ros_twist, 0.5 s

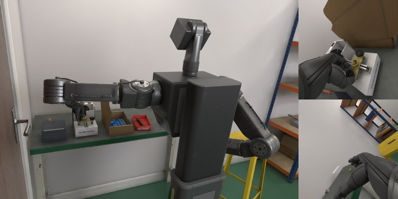R 288 -262 90, 96 28 6, 28 -96 4, 81, tips 13 -10 103, 18 89 104, 3 90 105, -11 90 102, -24 88 86. L 482 398 98, -1 1 -100, -83 55 1, 16, tips 13 -25 104, 20 -53 105, 5 -55 105, -8 -34 49, -18 -34 44. Base. Camera -691 529 653, 85 -40 -34, -40 -91 8

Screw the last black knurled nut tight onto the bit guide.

right_twist: {linear: {x: 0.000, y: 0.001, z: 0.000}, angular: {x: 0.00, y: 0.00, z: 0.00}}
right_gripper: {position: 0.081}
right_thumb: {thumb_x: 0.000, thumb_y: 0.000, thumb_z: 0.000}
right_index: {index_x: 0.000, index_y: 0.000, index_z: 0.000}
right_middle: {middle_x: 0.000, middle_y: 0.000, middle_z: 0.000}
right_ring: {ring_x: 0.000, ring_y: 0.000, ring_z: 0.000}
right_little: {little_x: 0.000, little_y: 0.000, little_z: 0.000}
left_twist: {linear: {x: 0.001, y: -0.002, z: 0.000}, angular: {x: -0.01, y: 0.00, z: -1.65}}
left_gripper: {position: 0.001}
left_thumb: {thumb_x: -0.001, thumb_y: 0.000, thumb_z: -0.001}
left_index: {index_x: 0.001, index_y: 0.001, index_z: 0.000}
left_middle: {middle_x: -0.001, middle_y: -0.002, middle_z: 0.001}
left_ring: {ring_x: -0.002, ring_y: -0.002, ring_z: -0.002}
left_little: {little_x: 0.000, little_y: 0.000, little_z: 0.000}
cmd_vel: {linear: {x: 0.000, y: 0.000}, angular: {z: 0.002}}
